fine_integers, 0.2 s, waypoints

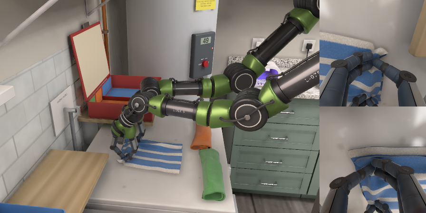R 726 -75 20, 0 0 -100, -100 1 0, 0, tips 0 -7 142, 12 6 144, -12 9 144. L 732 46 20, 1 0 -100, 100 -1 1, 0, tips 0 8 142, 12 -8 145, -12 -8 144. Base. Camera 501 888 628, 11 -90 -42, -99 -13 1
72622,-7511,1997,-22111,22264,3,0,0,-671,14188,1151,627,14366,-1151,903,14447,73170,4562,2016,22271,22043,101,0,0,782,14213,1151,-789,14457,-1152,-775,14443,0,0,0

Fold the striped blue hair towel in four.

72301,-7527,2345,-22130,22284,-132,0,0,111,13850,1151,185,14175,-1151,125,14146,72840,4601,2310,22230,22194,173,0,0,-66,13842,1151,-103,14186,-1151,-156,14207,14,-25,-2
